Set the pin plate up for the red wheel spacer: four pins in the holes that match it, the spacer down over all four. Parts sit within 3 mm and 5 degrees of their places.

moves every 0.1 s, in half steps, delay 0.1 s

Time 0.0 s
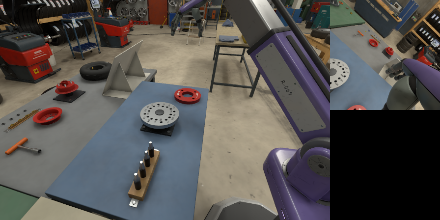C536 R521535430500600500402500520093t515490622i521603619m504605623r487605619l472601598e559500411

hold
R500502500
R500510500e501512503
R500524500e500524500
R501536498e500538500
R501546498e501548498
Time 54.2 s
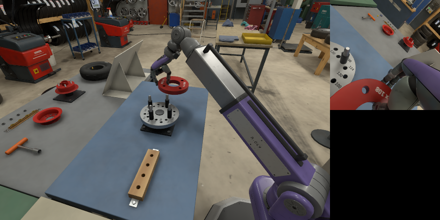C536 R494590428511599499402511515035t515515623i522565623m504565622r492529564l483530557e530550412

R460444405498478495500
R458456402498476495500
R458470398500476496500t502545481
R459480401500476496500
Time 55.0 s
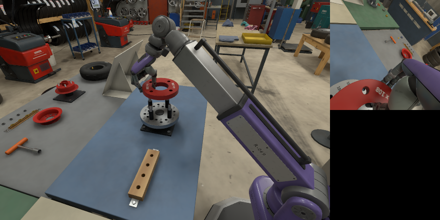C536 R478579392514599502402515487035t513515623i521565623m504565622r492529564l483530557e515540387

R492520477499496497500
R497512490
R501504498
hold
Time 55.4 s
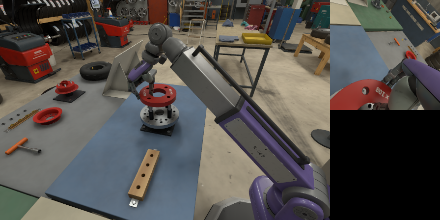C536 R476583387515599502402515485035t513515623i521565623m504565622r492529564l483530557e513544383

hold
R502494501501500496500
hold
R503494499
R504496500500500496500t502545481m501478490
R507500498497500497500
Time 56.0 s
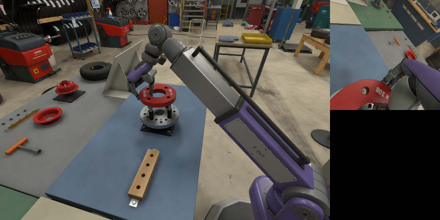C536 R476583388515599502402515485035t513515623i521565623m504565622r492529564l483530557e512544383

R507504498495500496500
R507506498m505478489
R504506500
R502506501
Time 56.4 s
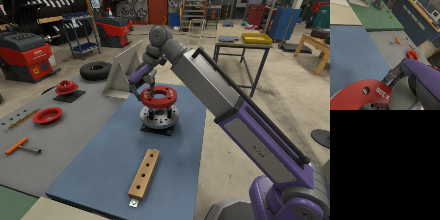C536 R477585387516599500402515484035t512515622i521565623m500565622r492529564l483530557e513546384

R500504500
R502504501
R503506499
R502510501
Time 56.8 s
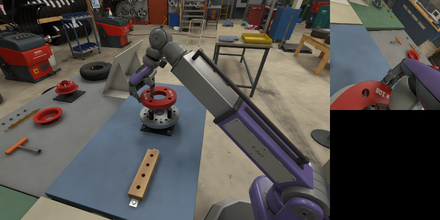C536 R477587387516599500402516484035t510516622i522564623m504566623r492529564l483530557e513547384

R500492500
hold
R502492501
hold
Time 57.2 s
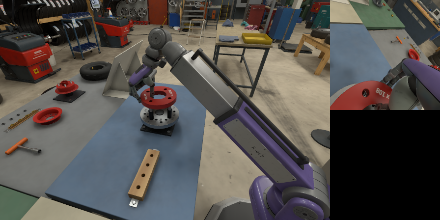C536 R477587387517599500403516484035t510516622i522565623m504566623r492529564l483530557e512547384

Rt507544481
hold
R502492501
R502488501
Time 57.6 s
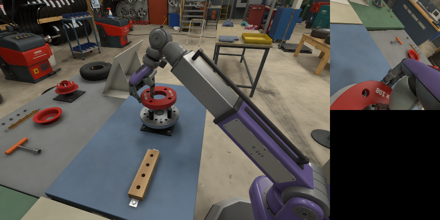C536 R477587387516599500403516484035t510516622i522565623m504566623r492529564l483530557e513547384

R503484499
R503482499
R503484499
hold
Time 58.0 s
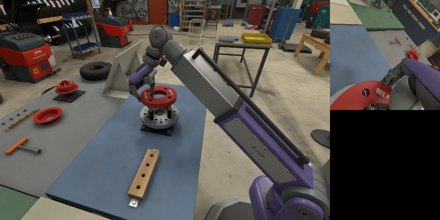C536 R477586387516599500402516484035t510516622i522565623m504566623r492529564l483530557e513546384

Rt508544481
hold
hold
R502496501503506499500
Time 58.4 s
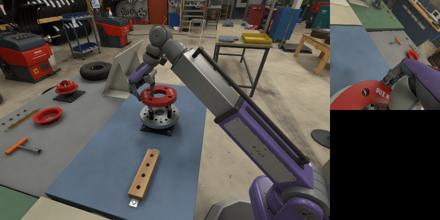C536 R477585387516599500402515484035t511516622i522565623m504566623r492529564l483530557e513545384

R502498501504516500500
R503502499504518501500
R503504499504512500500
R503506499
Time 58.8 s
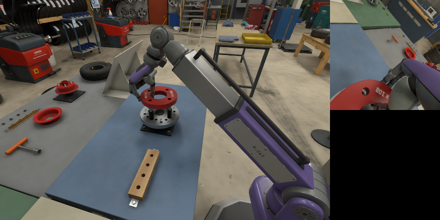C536 R477585387515599500402515490035t512515622i522565623m504566623r492529564l483530557e514546382

R503506499
R502506501
R502508501
R502510501
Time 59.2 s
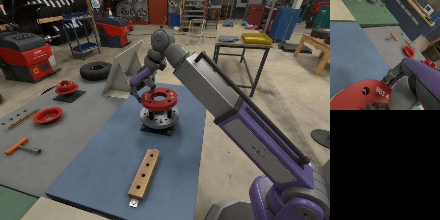C536 R477587387514599501401514494035t513516622i522565623m504566623r492529564l483530557e514548381

R503490499
Rt505543482i498475491
hold
hold
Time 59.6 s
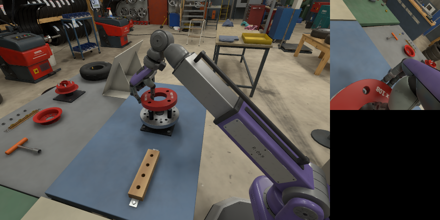C536 R477588387516599501401516494035t513517622i522566623m504567623r492529564l483530557e514548381

hold
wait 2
R502490501
R502486501
R502482501
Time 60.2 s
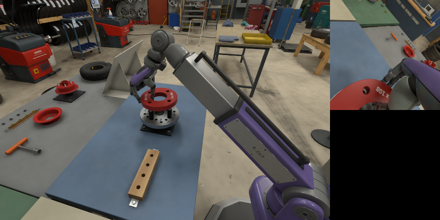C536 R477587387515599501401515494035t513517622i522566623m504566623r492529564l483530557e514548381

R503482499498500499500
R501484498
hold
hold
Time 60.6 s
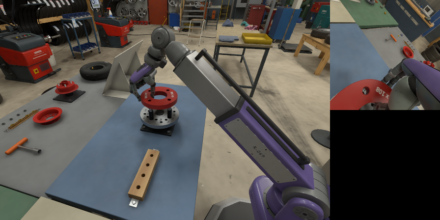C536 R477585387514599500401514494035t513516622i522565623m504566623r492529564l483530557e515546381

hold
R502496501
R504498501501494498500
R504500501500488500500
R504502501
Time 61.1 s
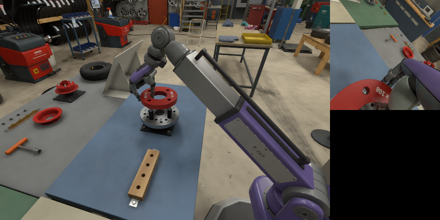C536 R477585387514599500401514494035t513516622i522565623m504566623r492529564l483530557e515546382

R502506501501494498500
R500506500
R501506498
R503506499
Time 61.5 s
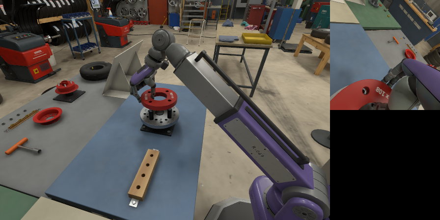C536 R477587388513599501402513488035t513516622i522565623m504566623r492529564l483530557e515548383

R503506499
R502506501
R502504501
R502506501
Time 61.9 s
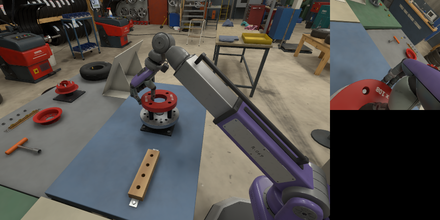C536 R477590388513599501402513488035t513516622i522565623m504566623r492529564l483530557e515550383

R503506499
R501506498
R501506498
R502506501
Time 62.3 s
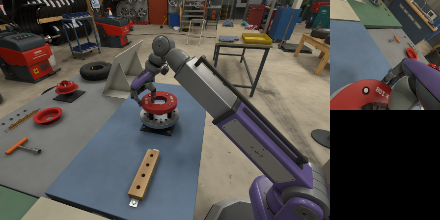C536 R477592388513599501402513488035t513516622i522565623m504566623r492529564l483530557e515553382

R502506501
hold
R502494501
hold
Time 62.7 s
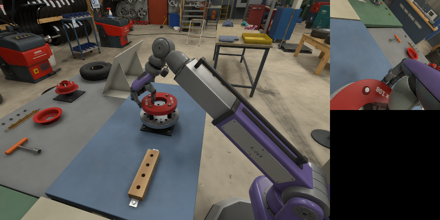C536 R477593388513599501402513488035t513516622i522565623m504566623r492529564l483530557e515554383

hold
R503494499
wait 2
R503500499500500500500t502533489i499483495m501482492l501500500
Rt500510498i500495499m501495498r500500499l501500500
Rt500499500i500501500m500501500r500500501l500500501
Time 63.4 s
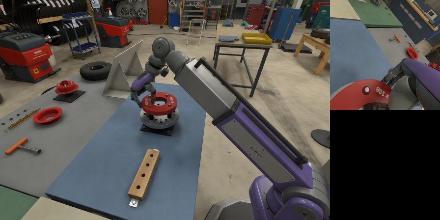C536 R477593388513599501402513488035t513516622i522565623m504566623r492529564l483530557e516554382

R500500500r499500500l500500501
Rt500499500i499500500m499500500r499500500
R502498501i499501500m500501500r500500499
R502486501t500498499i500503500m500503500
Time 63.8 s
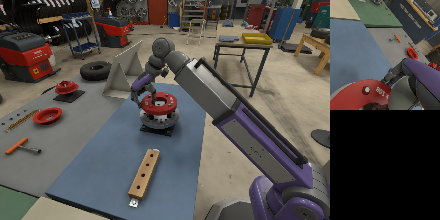C536 R477593388513599501402513488040t513513623i522567623m504568623r492529565l483530557e515554382

R502468501t501498499i501509500m501508500r500500503l500500502
R500440500t502498499i501511500m501510500l500501509
R498416499t502498500i501512500m502511500r499501509l500501507
R492394499t501497500i501510500m502510500
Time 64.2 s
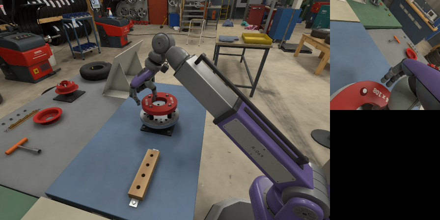C536 R477588388513599501402513488049t514511622i522575623m504575623r492529567l482530560e515549383

R485388499t500499501i501506500l501500505
R482408497r500501503l500500505
R485438499t500501500r500501503l500501502
R492470499r500501502l500501502
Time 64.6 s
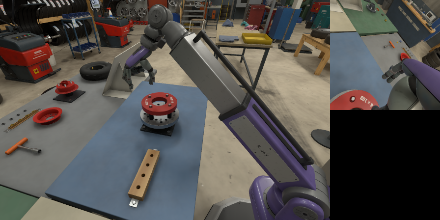C536 R475568387513599501402513488061t515509622i523585623m506585623r491530575l482531567e511531383

Rr500501502l500501502
hold
Rl500501502
hold
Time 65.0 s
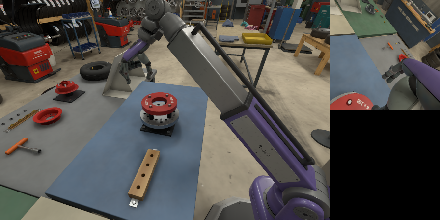C536 R474565387513599501402513488060t515510622i523585623m506585623r492531578l482532569e510528383

hold
Rl500500501
hold
hold
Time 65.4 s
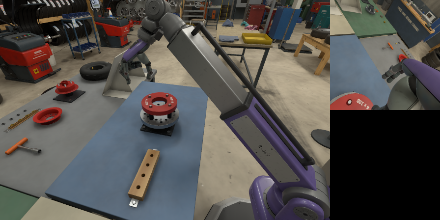C536 R474565387513599501402513488060t515510622i523585623m506585623r492531578l482532570e510528383

hold
hold
hold
hold
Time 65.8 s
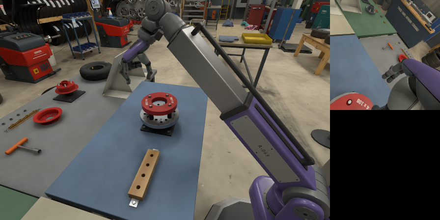C536 R474565387513599501402513488060t515510622i523585623m506585623r492531578l482532570e510528383

done
